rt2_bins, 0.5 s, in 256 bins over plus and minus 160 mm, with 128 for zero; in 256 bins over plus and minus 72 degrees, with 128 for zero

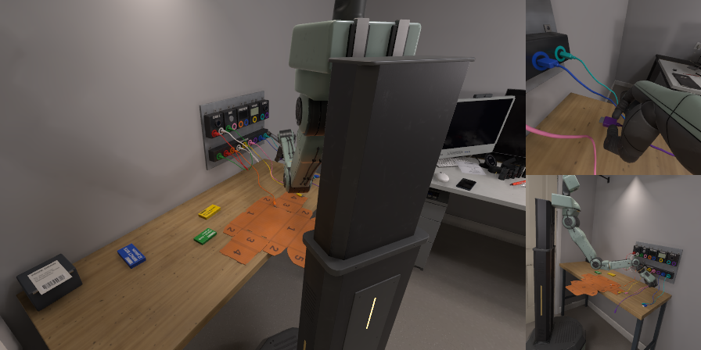R 798 -250 85, 39 21 -90, 47 -88 0, 5, tips 22 39 129, 24 72 132, 8 53 74, -14 52 66. Base. Camera -448 383 689, 82 -35 -45, -39 -92 0

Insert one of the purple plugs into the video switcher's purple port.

0 152 157 191 128 127 128 255 129 134 123 129 123 123 128 129 128 128 128 129 128 128 128
